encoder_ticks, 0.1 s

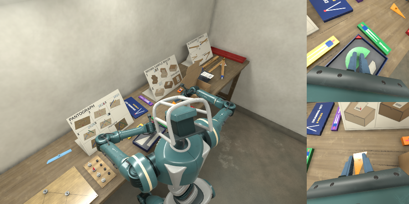R joints 60 78 -63 88 -79 49 -26, 547 -435 67, 59 31 -75, 48 -88 0, 26. L joints 82 15 -96 116 -138 70 71, 413 -92 46, 50 -41 -76, -63 -78 0, 9. Torso joints 296. Base. Camera -339 405 1112, 62 -42 -67, -56 -83 0
2731,2934,1331,3052,1148,2601,1752,26,2980,2217,959,3369,476,2845,2855,9,296,0,0,2048

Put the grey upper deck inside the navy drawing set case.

2731,2933,1331,3052,1148,2600,1751,27,2982,2215,947,3366,469,2839,2866,7,297,0,0,2048
